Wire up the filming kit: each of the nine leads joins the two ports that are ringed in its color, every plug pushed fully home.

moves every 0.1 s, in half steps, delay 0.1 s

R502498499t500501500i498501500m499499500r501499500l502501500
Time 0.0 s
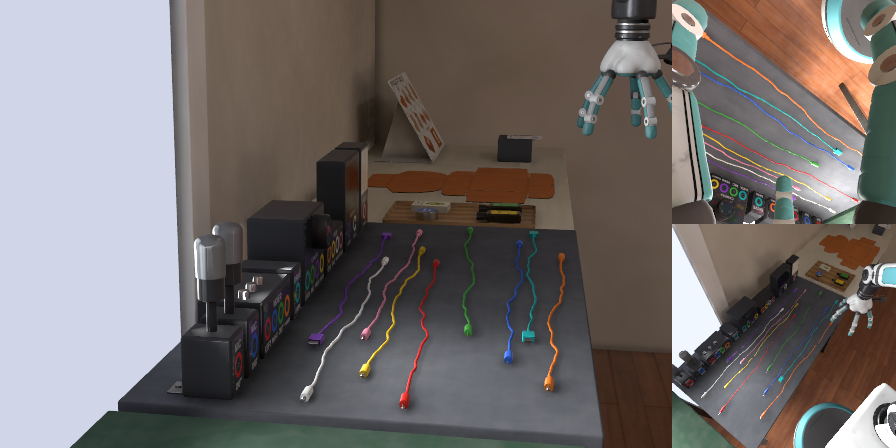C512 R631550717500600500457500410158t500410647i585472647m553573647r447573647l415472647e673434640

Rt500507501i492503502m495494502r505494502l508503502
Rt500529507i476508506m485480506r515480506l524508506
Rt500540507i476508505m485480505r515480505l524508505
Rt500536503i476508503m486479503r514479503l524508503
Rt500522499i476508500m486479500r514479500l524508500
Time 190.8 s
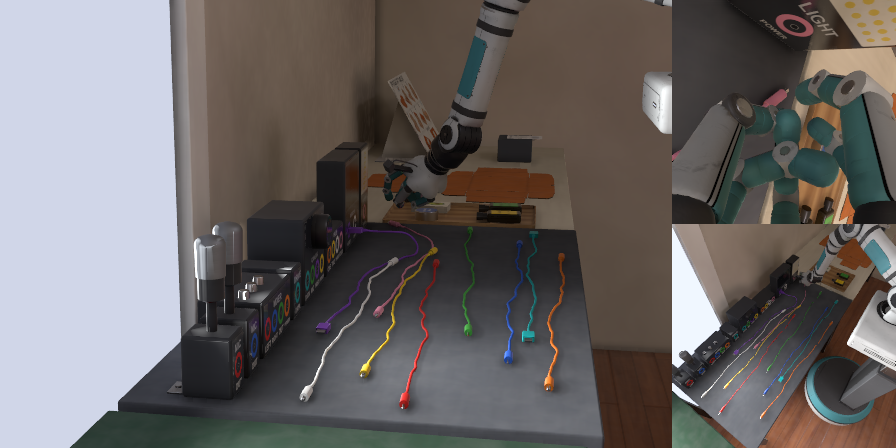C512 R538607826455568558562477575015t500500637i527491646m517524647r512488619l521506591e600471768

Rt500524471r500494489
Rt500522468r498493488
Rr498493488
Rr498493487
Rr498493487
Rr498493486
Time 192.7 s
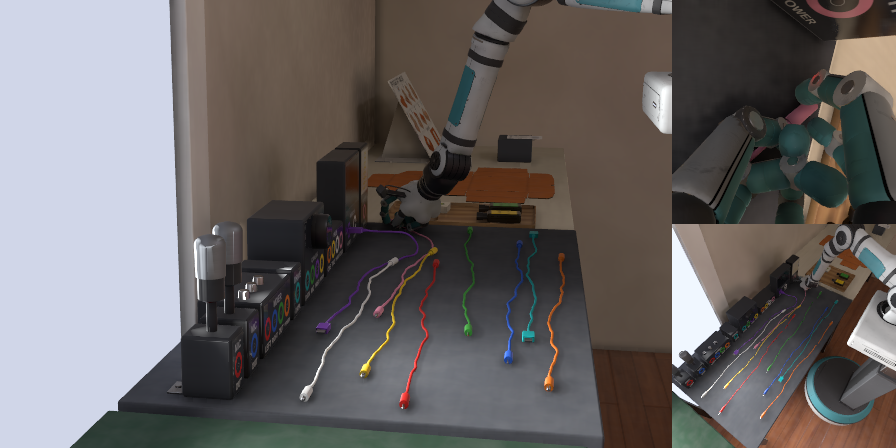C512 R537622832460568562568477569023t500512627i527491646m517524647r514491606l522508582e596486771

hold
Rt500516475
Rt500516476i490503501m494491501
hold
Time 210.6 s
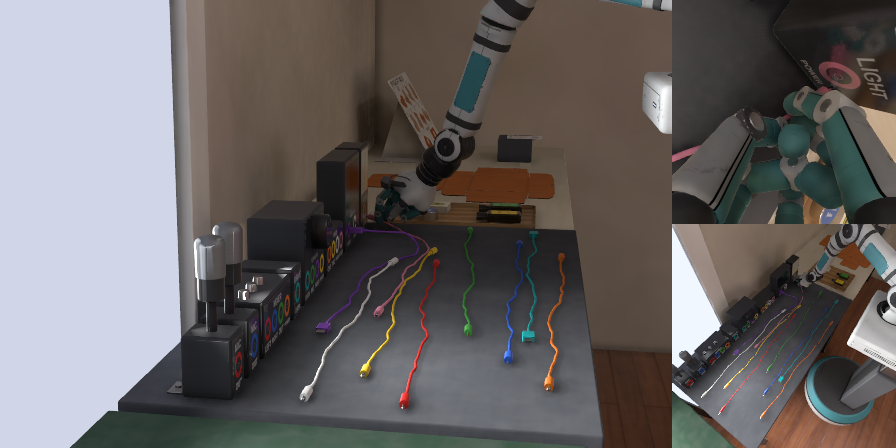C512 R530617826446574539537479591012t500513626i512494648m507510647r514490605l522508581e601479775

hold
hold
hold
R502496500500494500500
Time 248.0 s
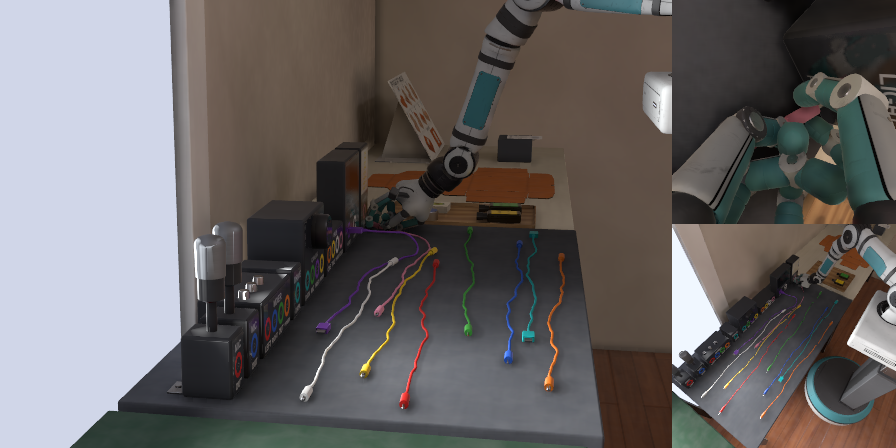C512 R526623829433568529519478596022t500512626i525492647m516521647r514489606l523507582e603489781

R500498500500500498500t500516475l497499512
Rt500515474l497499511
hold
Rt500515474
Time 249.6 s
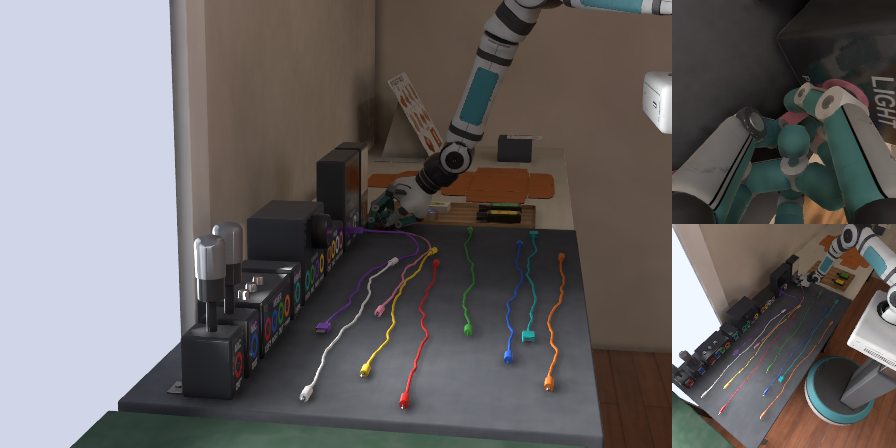C512 R525622830435570530519477596016t500513626i515493647m508514648r514489604l522508580e603488780

Ri493514492m502487493
Ri494515492m504486493
Rt500515476i494516492m505484492
Ri493517493m504482492
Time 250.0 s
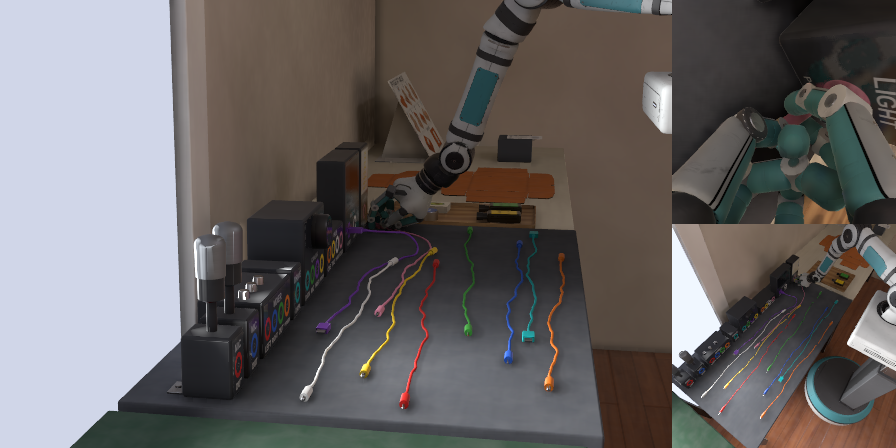C512 R526622829435570529519477596017t500513625i515494646m509516647r514489604l522508580e603488780

hold
hold
R506488499497496496500
R510474498497492494500
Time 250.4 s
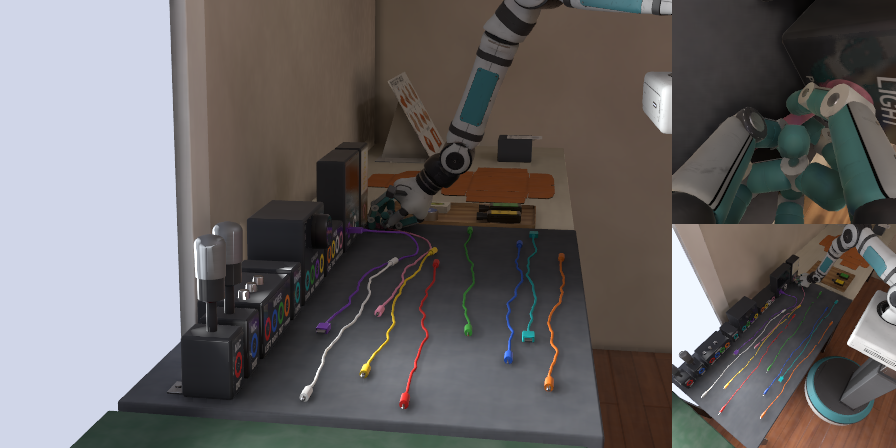C512 R526622829435571529518478596018t500513626i517495646m510516647r515490604l522508580e603487780

R510466500497486493500
R512470498495480487500
R510470498495478487500
R510472500495478487500
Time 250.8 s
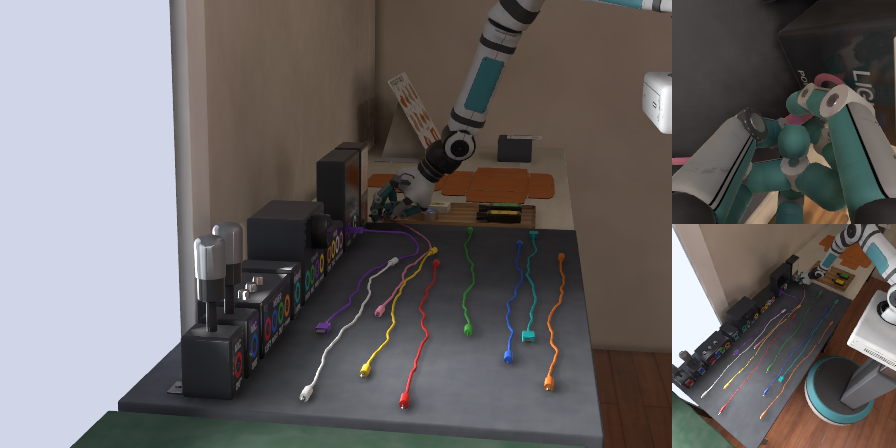C512 R528616829438576519505480598018t500514625i516495646m510516647r514489604l522508580e606480782

R518478497498482488500
R525484491499488492500
R522492488499494496500
R511496494500498498500
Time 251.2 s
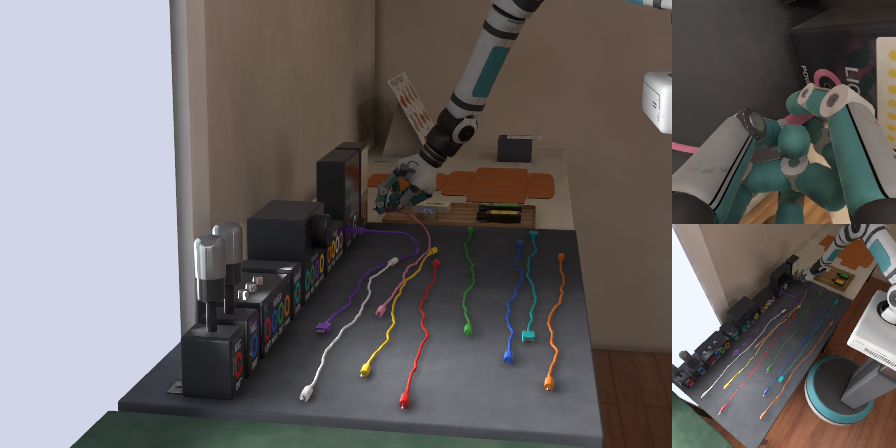C512 R531613828442580511494482598018t500514626i516495646m510516647r515489604l522508580e608476782

hold
hold
R500498498
R492500500
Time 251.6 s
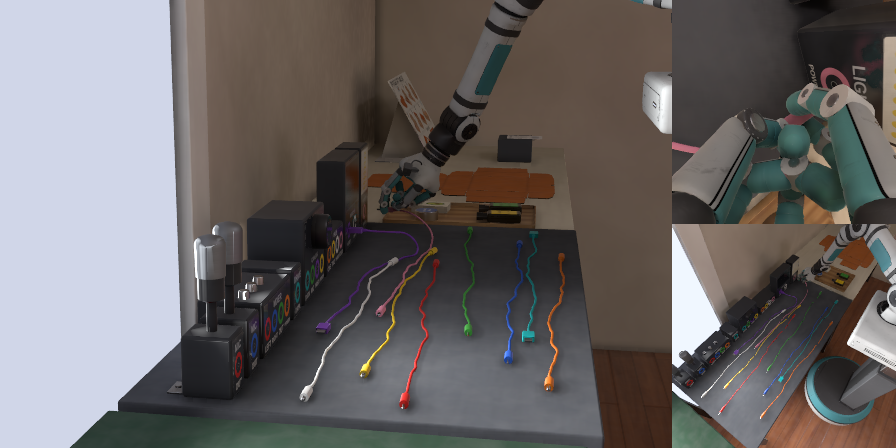C512 R532612827442581511493482598018t500514625i516495646m510516647r515489604l522508580e609476782

R484504501
R478506500
R478504500
R484500501
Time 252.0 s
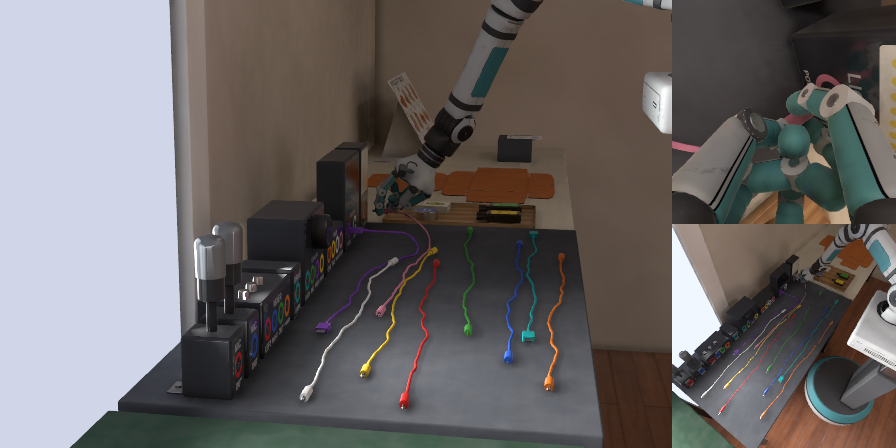C512 R529613828442581511492482598018t500514625i516495646m510516647r515489604l522508580e607478782

R490498502
R492496501
R494498501
R498496498
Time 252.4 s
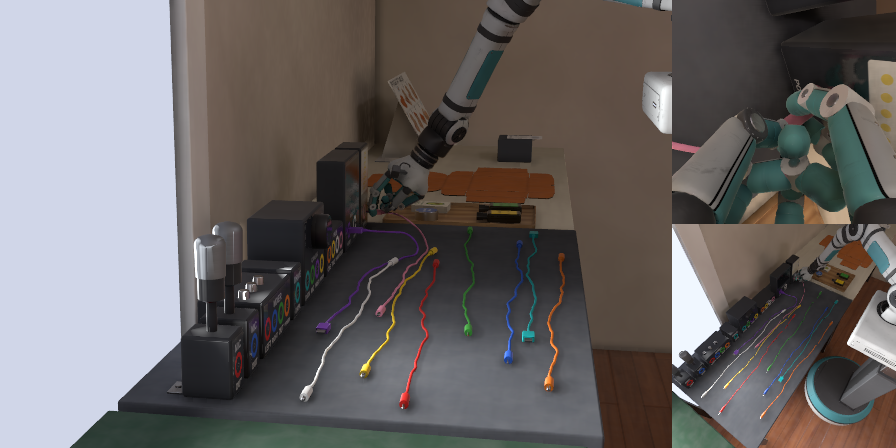C512 R526614828442581511492482598018t500514626i516495646m510516647r515489604l522508580e606480781

R500496498
R498498500
R498500502
R498498500
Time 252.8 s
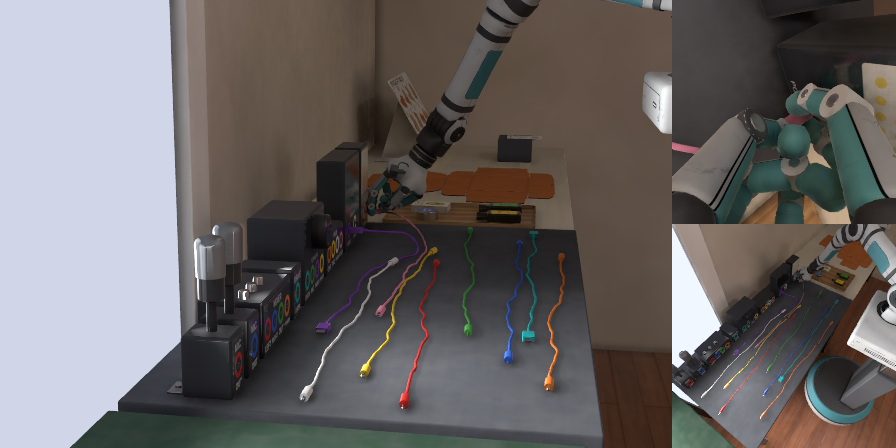C512 R525614828442581511492482598018t500514625i516495646m510516647r515489603l522508580e606480781

R496498499
R494496499
R492496500
hold
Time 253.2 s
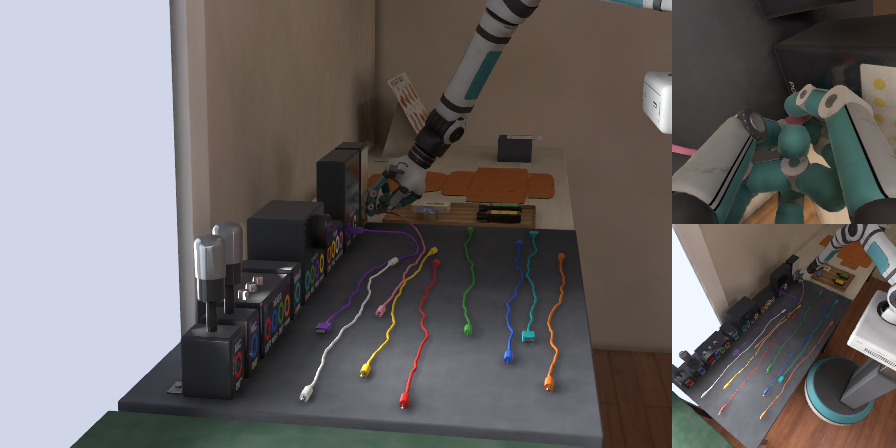C512 R525614828442581511493482598018t500514625i514494645m509516646r515489603l522508580e606481781

hold
hold
hold
hold
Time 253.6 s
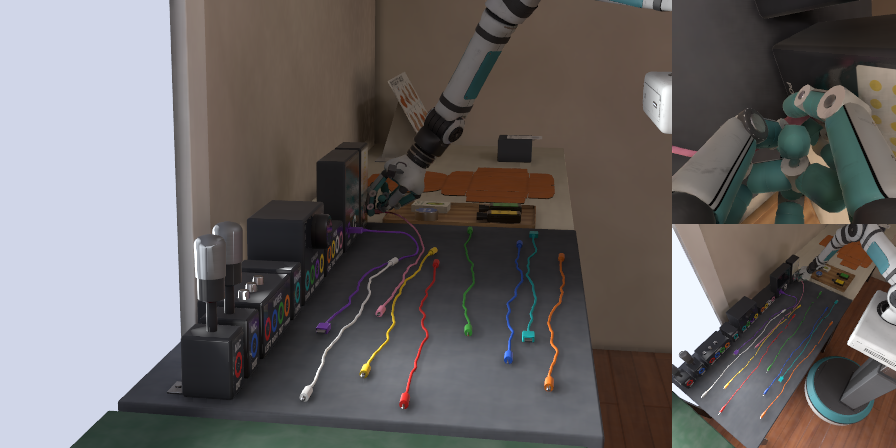C512 R524614829442581511493482598018t500514625i513494645m509516646r515489603l522508580e606481781

hold
hold
hold
R495498497501498508500
R493500497503498514500
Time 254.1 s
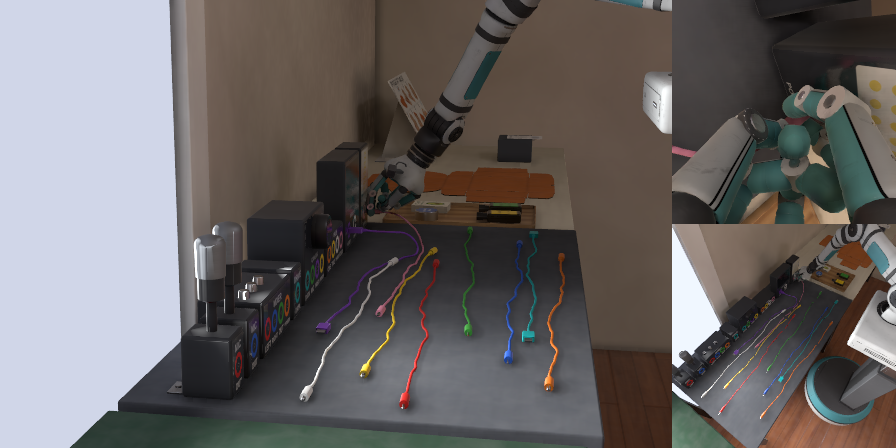C512 R524614828441580511493481598018t500514624i513495645m508516646r515489603l522508579e606481781

R493500497503500516500
R492498500503500516500
R492498500502500512500
R494496499
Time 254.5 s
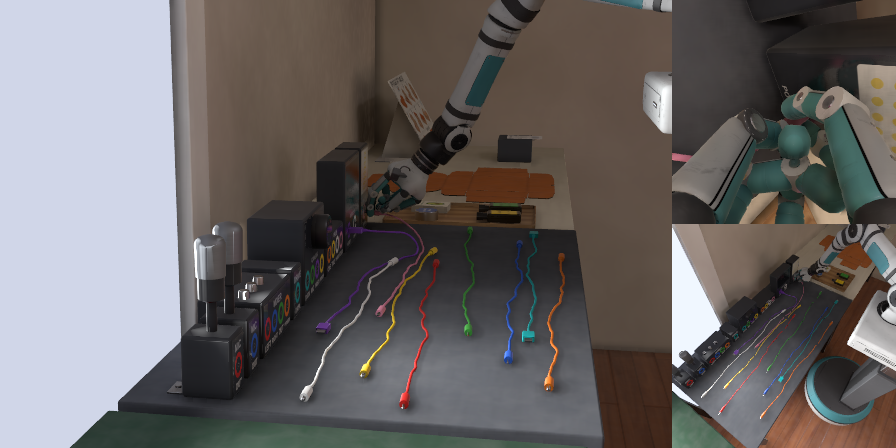C512 R523614829434574512495479598017t500514625i512494644m507516645r515489603l522508579e606482782

hold
hold
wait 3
R493494497
R491492498
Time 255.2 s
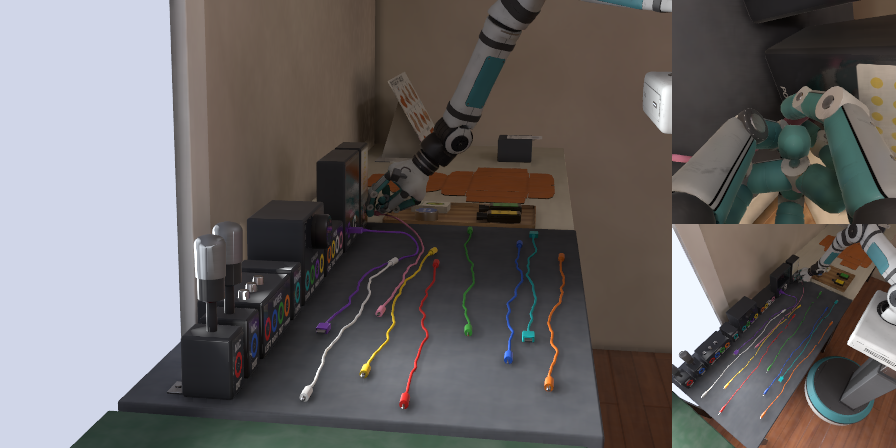C512 R523614829433573512495479598017t500515625i511494644m506516645r515489603l522508579e606483783

R489490498
R489490498
hold
hold
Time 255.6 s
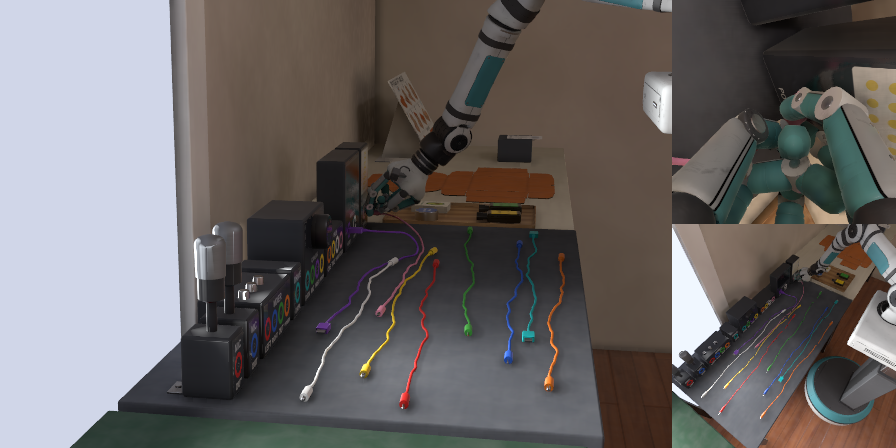C512 R523614828433574512495479598017t500515624i510494644m504515645r515489602l522508579e606482782

hold
Ri491507499m502486499
Rt500513476i492509499m506483499
Ri493512498m507482498
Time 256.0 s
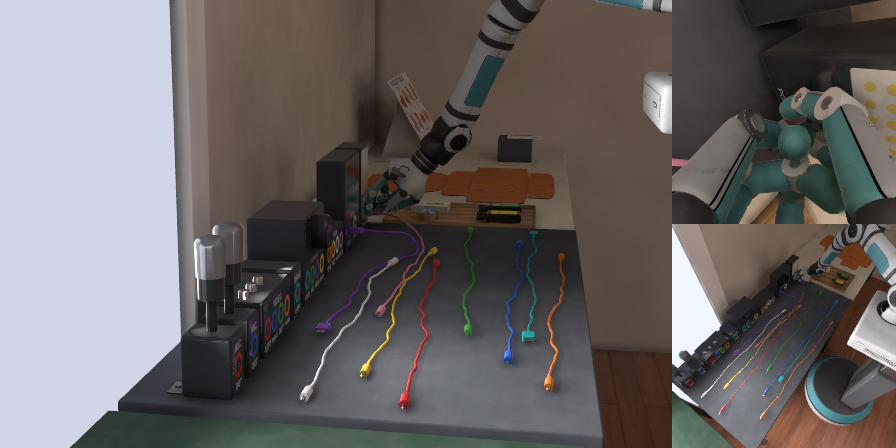C512 R522613828433573512495479598016t500514625i508493645m502514646r515489602l522508579e606482782

Ri495517498m507482498
Rt500514477i495518497m507482498
R493498497i495519496
hold
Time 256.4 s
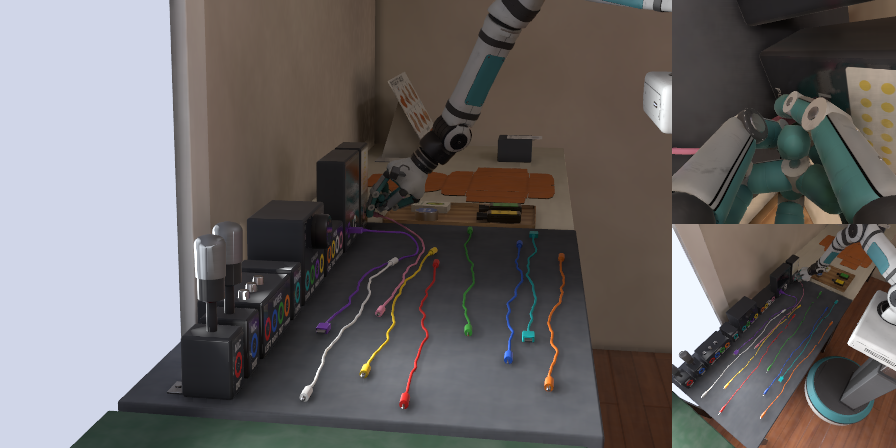C512 R523613828433573512495479598015t500514624i507492648m501513649r515488602l522508579e606482782

hold
hold
R489498498
R487496498
R485496499
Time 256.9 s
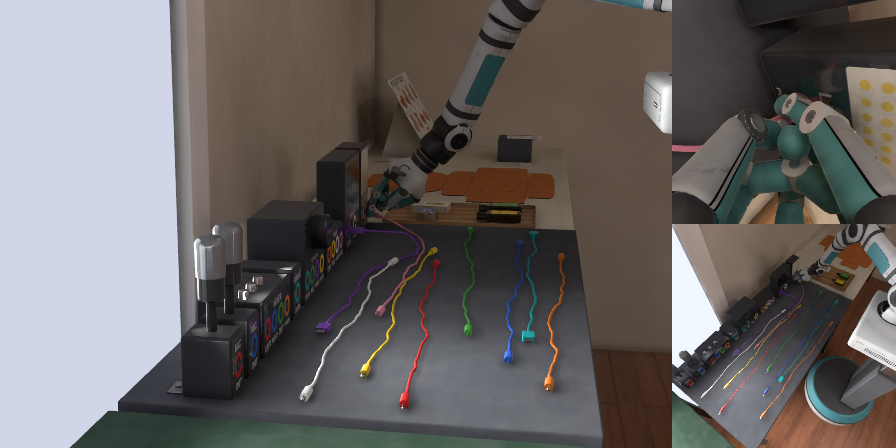C512 R523613828433573513495479598016t500514624i506493649m501514650r515488602l522508579e606482782

R484496501
R482494501
R482494499
hold
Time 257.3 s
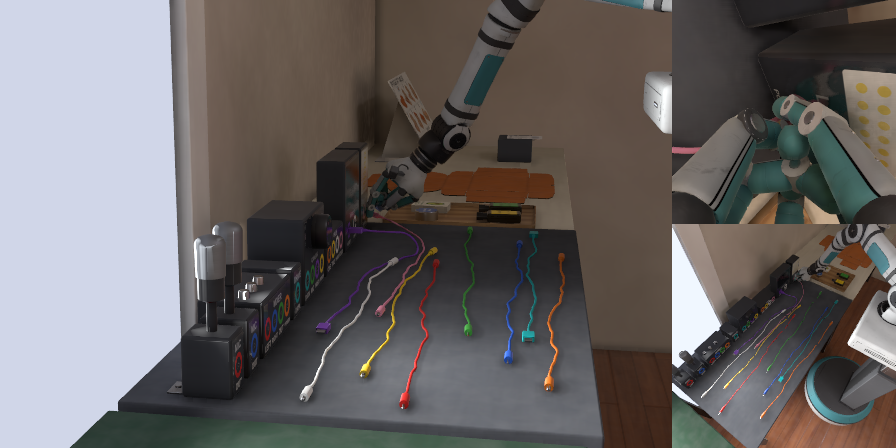C512 R522613828434574512495479598016t500515624i504493648m500514649r515488602l523508579e606482782

hold
R484492501
hold
R482490501
R482488499
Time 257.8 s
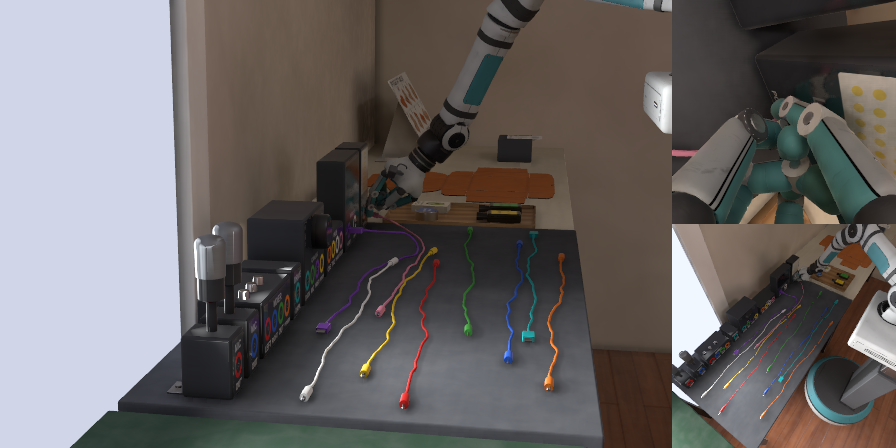C512 R521612828434574512495479598016t500514624i503493647m500515650r515488601l522508579e606482782

hold
R484490501
Rt500514476i507505500m508490497
Ri514509502m513489498
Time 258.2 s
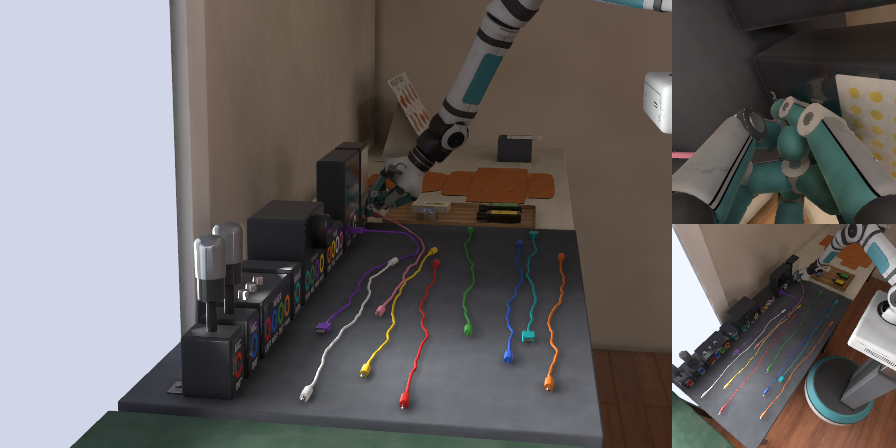C512 R521612828434574512495480598016t500514624i503493647m499515649r515488601l522508579e605482782

Rt500514478i515513501m513490498
Ri515513501m511488497
Rm510486496
Rt500513477i513513503m508483496
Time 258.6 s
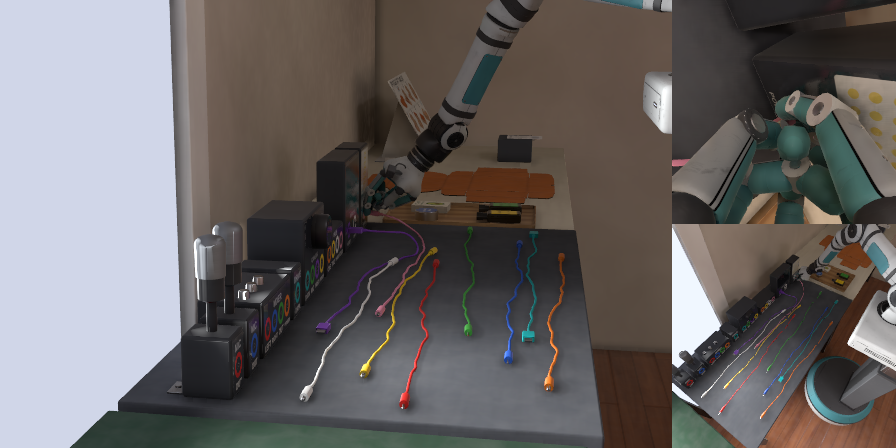C512 R521612829434574512495479598016t500515624i507493645m500514646r515488601l523508578e605482782

Ri510514504m506481495
R485488499i504516501m506480496
R484488499i501517500m506481497
R482488499i501517500m506480496
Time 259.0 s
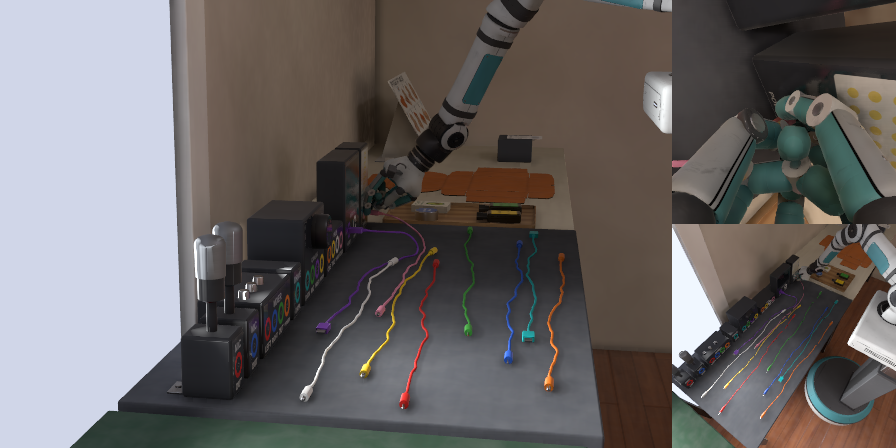C512 R521612829434574512495479598016t500515623i507493646m499514647r515488601l523508578e606482782

R482488499
hold
R482490501
hold
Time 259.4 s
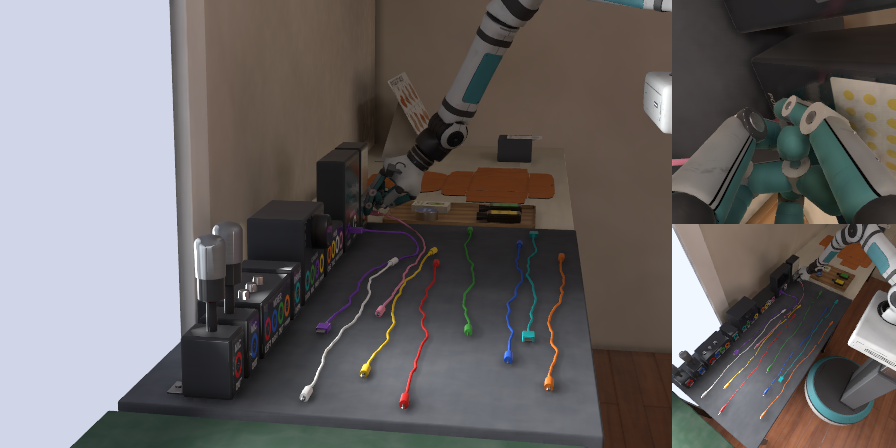C512 R521612828434574512495480598016t500514623i504494647m497515648r515488601l523508578e605482781

hold
R490494502
R500498500
R506502499
R509504496
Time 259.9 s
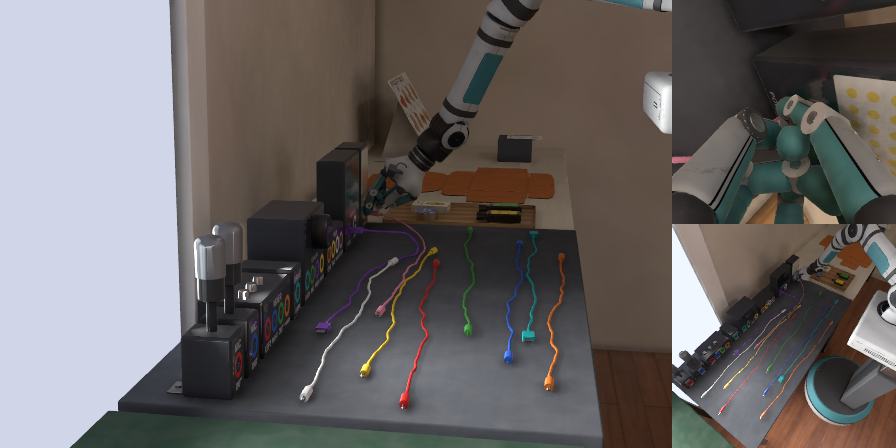C512 R521612828433574512495479598017t500514623i507495649m500515650r515488601l523508578e606482782

R507504497
hold
hold
hold
Ri509497501m504500500
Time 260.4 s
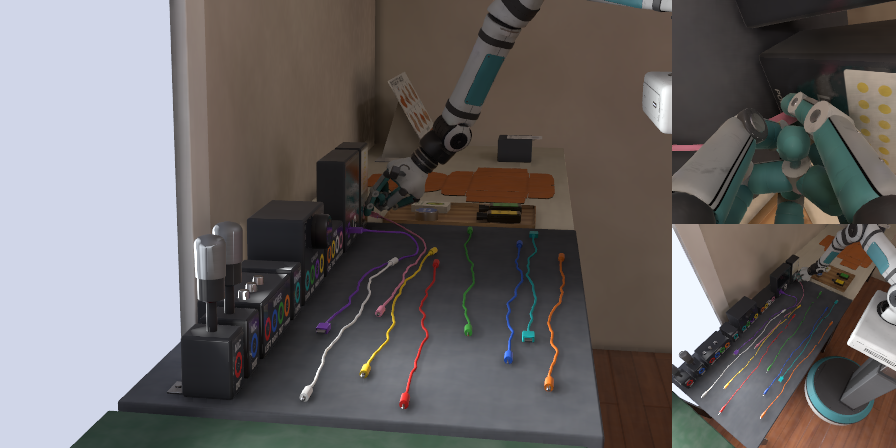C512 R522613828433573512495479598017t500515623i511495650m502515651r515488601l523508578e606482782

Ri510498501m510506501
Ri510498501m511504501
Rt500513477i511499500m513503500
R500496498i511499500m513503500
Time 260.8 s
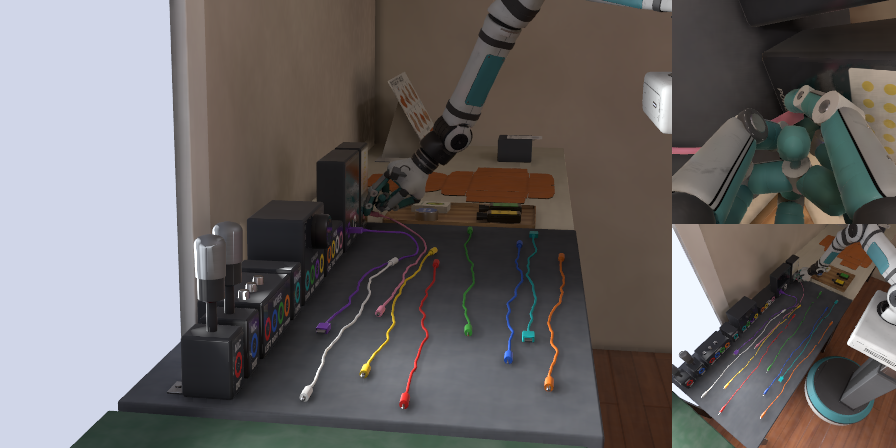C512 R523613828433573512495479598020t500515623i517493649m508518650r515488601l523508578e606482782

Ri511500500m513503500
Ri514498502m513506501
Rt500513478i514497504m511507503
Ri510498504m507507504
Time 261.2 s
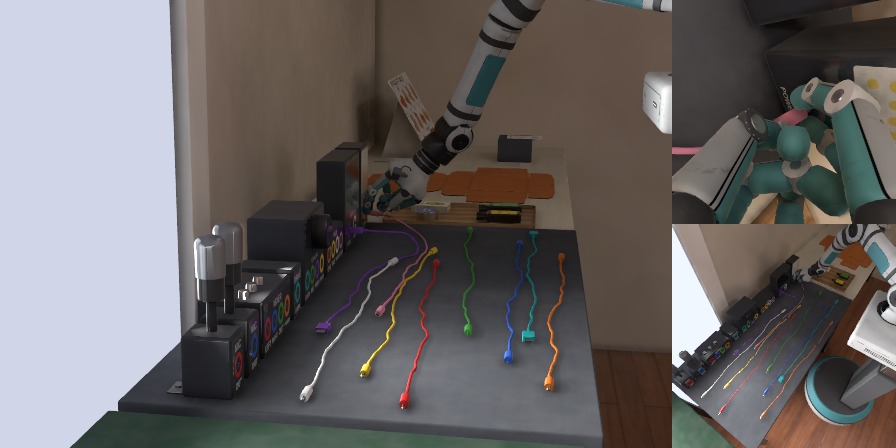C512 R524613828433573512495479598023t500515622i522493647m513519648r515488601l523508578e606482782

Ri502499503m499502503
hold
hold
R508484499
